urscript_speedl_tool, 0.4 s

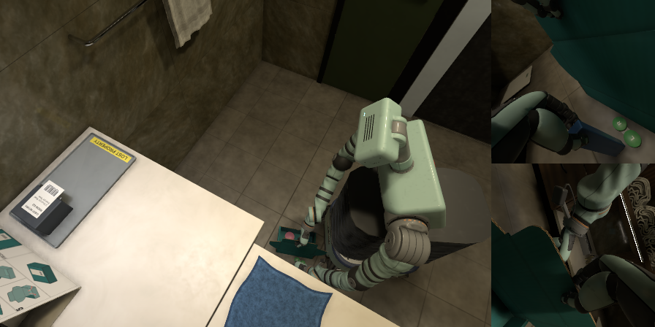R 237 1497 371, -34 94 4, -19 -3 -98, 0, tips 13 34 104, 17 44 105, 3 44 104. L 254 1619 268, 12 99 9, 90 -7 -42, 10, tips 14 -27 105, 17 -49 105, 4 -50 105. Base. Camera 1757, -2 87 49, 100 2 0

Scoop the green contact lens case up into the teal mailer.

speedl(in_tool([0.008, 0.021, 0.015, -0.05, -0.01, 0.02]), a=5) # right
rq_move(255) # right
set_thumb([0.000, 0.000, 0.000]) # right
set_index([0.000, 0.000, 0.000]) # right
set_middle([0.001, -0.004, 0.000]) # right
speedl(in_tool([0.000, 0.000, 0.000, 0.00, 0.00, 0.00]), a=5) # left
rq_move(255) # left
set_thumb([0.000, 0.000, 0.000]) # left
set_index([0.000, 0.000, 0.000]) # left
set_middle([0.000, 0.000, 0.000]) # left
set_base([0.000, 0.000, 0.000])
